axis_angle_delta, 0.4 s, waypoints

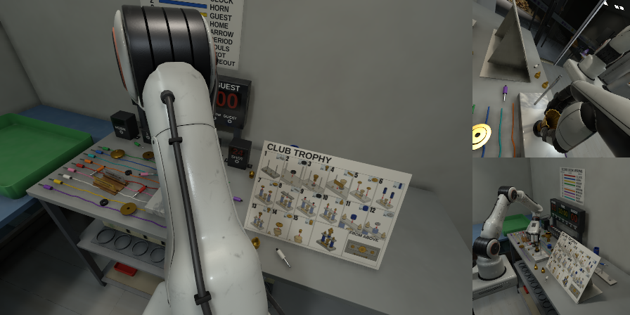R 467 259 99, -1 -2 -100, -65 -76 2, 28, tips 22 42 176, 34 90 177, 9 92 177, -14 61 79, -31 59 72. Base. Camera 20 13 634, 77 16 -62, 27 -96 8

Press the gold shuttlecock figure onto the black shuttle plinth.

position: 0.0 0.0 0.3; rotation: -0.71 -0.38 0.59 0.6; gripper: 1.3; thumb: 0.4 3.8 -1.5; index: -0.4 -1.9 -0.7; middle: -0.1 -2.0 -0.8; ring: 0.0 0.0 0.0; little: 0.1 -0.1 0.1
base: 0.0 0.0 0.0
